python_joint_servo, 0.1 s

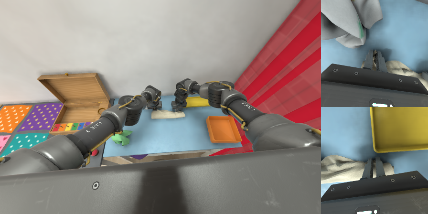R joints 63 11 -100 45 -61 -8 117, 572 -186 15, 0 0 -100, 13 -99 0, 10. L joints 60 -20 -113 12 -49 -4 129, 605 0 14, 24 0 -97, -1 -100 0, 11. Torso joints 866. Base. Head -5 57. Camera 118 -6 788, 54 -5 -84, -9 -100 0
right.servo_j([1.104, 0.186, -1.753, 0.790, -1.057, -0.139, 2.049])
right.gripper.move(0.010)
left.servo_j([1.040, -0.354, -1.977, 0.211, -0.855, -0.076, 2.248])
left.gripper.move(0.011)
torso.move(0.866)
base.move(0.000, 0.000, 0.000)
head.move(-0.086, 0.995)

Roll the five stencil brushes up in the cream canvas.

right.servo_j([1.100, 0.182, -1.757, 0.776, -1.053, -0.136, 2.042])
right.gripper.move(0.007)
left.servo_j([1.034, -0.368, -2.036, 0.185, -0.848, -0.030, 2.276])
left.gripper.move(0.008)
head.move(-0.083, 0.996)
